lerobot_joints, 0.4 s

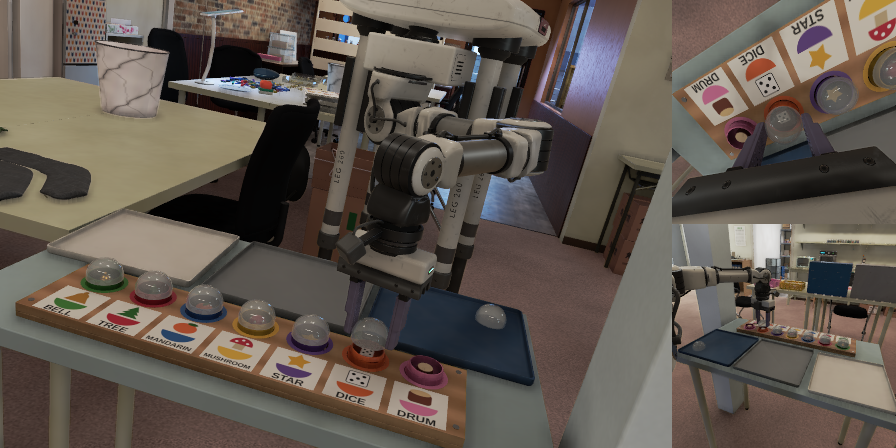R joints -63 96 93 80 -96 -88 -18, 791 226 61, 0 0 -100, 0 -100 0, 49. Torso joints 511. Base. Camera 1405 417 411, -87 -38 -32, -45 88 17
{"j1.pos": -62.5, "j2.pos": 95.8, "j3.pos": 92.8, "j4.pos": 80.4, "j5.pos": -96.0, "j6.pos": -88.2, "j7.pos": -17.6, "grip.pos": 44, "t1.pos": 511.4, "forward.pos": 0.0, "left.pos": 0.0, "turn_left.pos": 0.0}

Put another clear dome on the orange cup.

{"j1.pos": -62.6, "j2.pos": 94.8, "j3.pos": 93.3, "j4.pos": 80.6, "j5.pos": -95.1, "j6.pos": -87.5, "j7.pos": -17.7, "grip.pos": 43, "t1.pos": 511.4, "forward.pos": -0.2, "left.pos": 0.1, "turn_left.pos": 0.0}
